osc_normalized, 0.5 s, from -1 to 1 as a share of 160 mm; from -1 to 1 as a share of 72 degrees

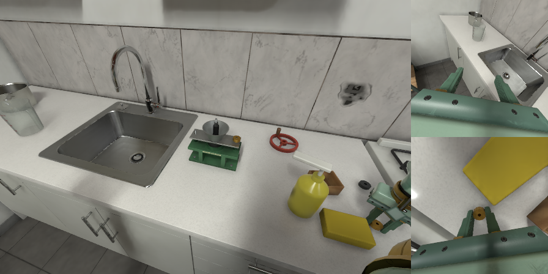R 133 -584 896, 1 0 -100, 96 27 1, 25. L 545 286 1170, 86 7 -50, 9 -100 1, 72. Base. Head -28 38. Camera 137 -40 1402, 70 -36 -62, -46 -89 0

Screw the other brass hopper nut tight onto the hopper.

[-0.003, 0.000, 0.251, 0.000, 0.000, 0.000, 0.72, 0.000, 0.000, 0.000, 0.000, 0.000, 0.000, -0.30, 0.000, 0.000, 0.000, 0.000, 0.000]
